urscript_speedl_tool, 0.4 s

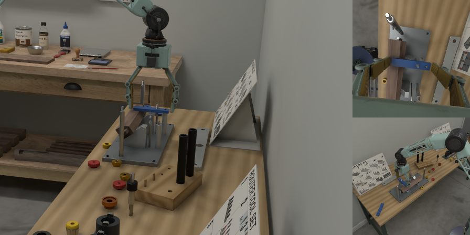R -57 587 1949, 1 100 0, 99 -1 -13, 148. Camera 1558, 2 30 95, 100 -6 0

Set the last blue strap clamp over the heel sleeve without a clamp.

speedl(in_tool([0.007, -0.001, -0.151, 0.00, 0.00, 0.00]), a=5)
rq_move(41)
